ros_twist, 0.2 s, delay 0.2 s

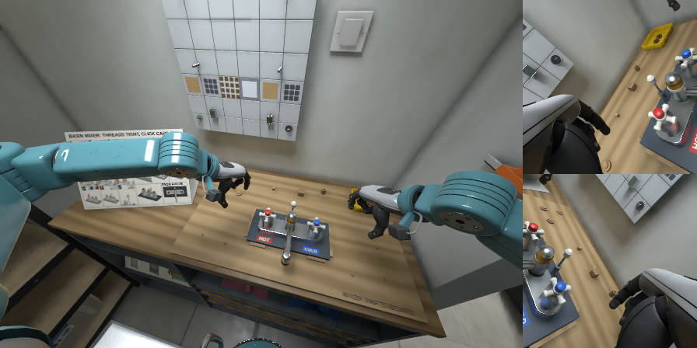R 454 -167 190, 0 0 -100, 90 43 0, 48, tips 15 4 123, 15 89 124, 6 43 74. L 453 173 190, 0 0 -100, -91 42 0, 47, tips 15 -4 123, 15 -90 124, 6 -44 74. Base. Camera 146 20 578, 72 18 -67, 24 -97 0

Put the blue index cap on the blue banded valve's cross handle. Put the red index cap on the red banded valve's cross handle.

finished: true
